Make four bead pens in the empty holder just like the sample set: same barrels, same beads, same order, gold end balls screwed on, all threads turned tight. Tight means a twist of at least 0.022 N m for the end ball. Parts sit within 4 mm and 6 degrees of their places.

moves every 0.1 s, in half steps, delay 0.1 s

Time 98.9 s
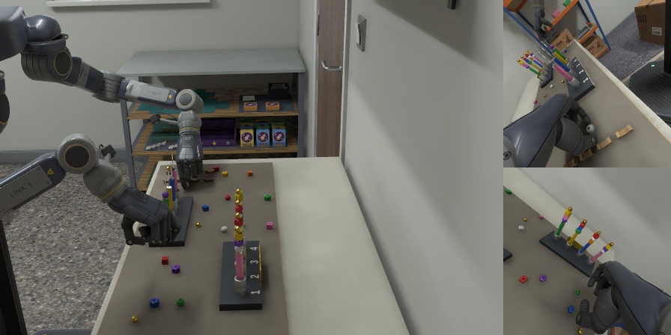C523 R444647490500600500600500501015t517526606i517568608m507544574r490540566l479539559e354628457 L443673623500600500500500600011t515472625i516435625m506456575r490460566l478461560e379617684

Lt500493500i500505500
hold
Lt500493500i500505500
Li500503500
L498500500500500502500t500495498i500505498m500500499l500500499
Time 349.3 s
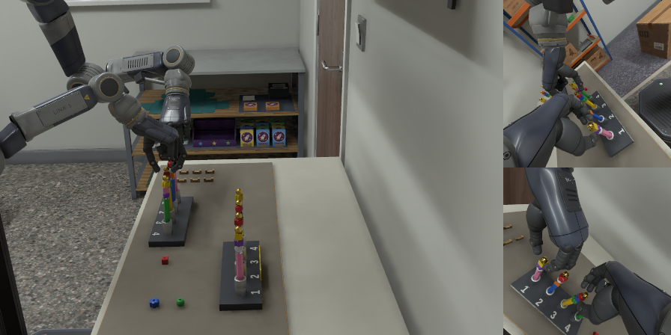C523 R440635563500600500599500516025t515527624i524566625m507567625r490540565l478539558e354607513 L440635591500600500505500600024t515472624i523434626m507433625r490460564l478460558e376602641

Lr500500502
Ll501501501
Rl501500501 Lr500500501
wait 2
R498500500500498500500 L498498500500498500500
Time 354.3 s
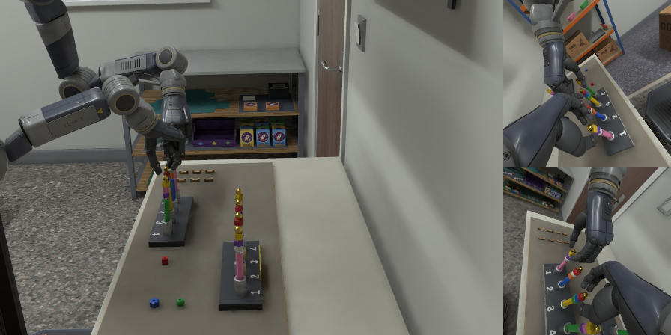C523 R440635563500600500565500576025t515527624i524566625m507567625r490540566l479539559e359607511 L441635591500600501489499599024t516473624i524433626m506434625r491461563l478461558e371604639

Ll500500502
Lr500500502l501500501
L498498500r499499502l501500501
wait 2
R498488500 L498490500
R499476496e517498485 L498480498
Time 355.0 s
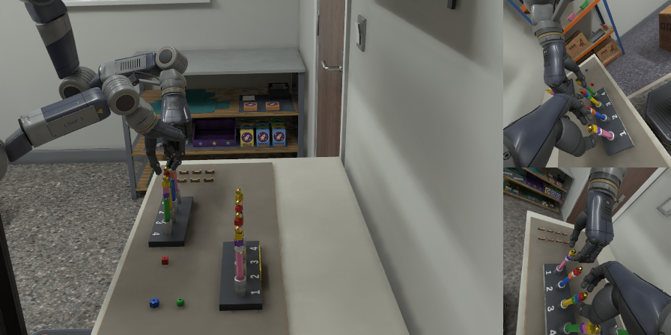C523 R440634563500600500565500576025t515527624i524566625m507567625r490540566l479539559e359607511 L441634591500600501489499599024t515473624i524433626m506434625r490460566l479461559e371604639

R501466482 L500472490500494500500
R503462462 L500468480498488500500
R506476448 L500472465498484500500
R507494440 L500480455500478500500
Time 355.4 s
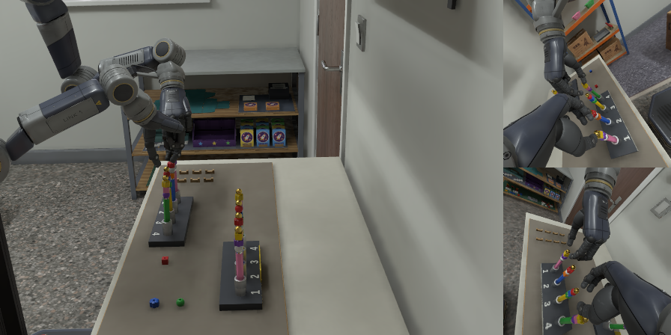C523 R441627555500600500565500576025t515527624i524566625m507567625r490540566l479539559e361607509 L441628586500600500481500598024t515473624i524433626m506434625r490460566l479461559e373604638

R504506456 L501492453500476500500
R500512480 L500504459500480500500
R500520492 L499510475500488500500
R499526494 L500514490500494500500
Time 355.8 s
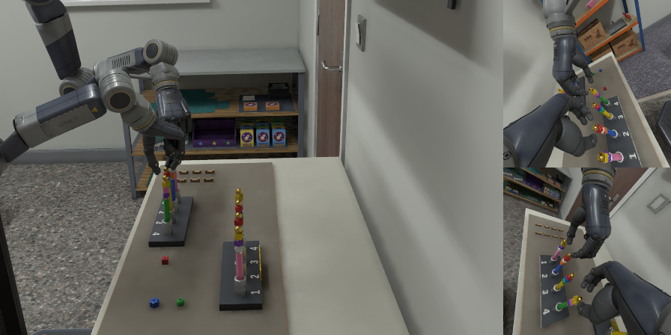C523 R442630549500600500565500576025t515527624i524566625m507567625r490540566l479539559e358607511 L441628578500600500467500594024t515473624i524433626m506434625r490460566l479461559e372604636

R499524496 L499520496
R498516498 L498526498500498498500
R498508500 L498522498
R498502500500494500500 L496514497498492500500
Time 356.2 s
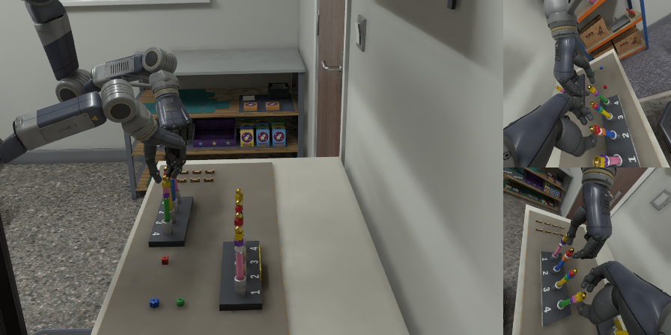C523 R442634548500600500565500576025t515527624i524566625m507567625r490540566l479539559e356607512 L442633577500600501465500594024t515473624i524433626m506434625r490460566l479461559e370605634

R498500502500458500500 L498506500500458500500
R498498502500420500500 L498502502500422500500
R498498498500404500500 L498498500500406500500
R498498498500404500500 L498498498500402498500
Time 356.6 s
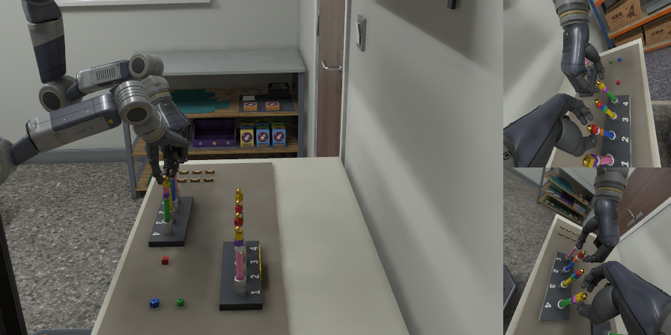C523 R442634549500600499521501598025t515527624i524566625m507567625r490540566l479539559e371604501 L441635577499600500425499566024t515473624i524433626m506434625r490460566l479461559e357607626

R498498500502408500500e602456446 L498498500502406498500
R498498500502412500500 L498498502500412500500
R500498500500414500500 L498498502500414500500
R500498502500414500500 L498500502502416500500
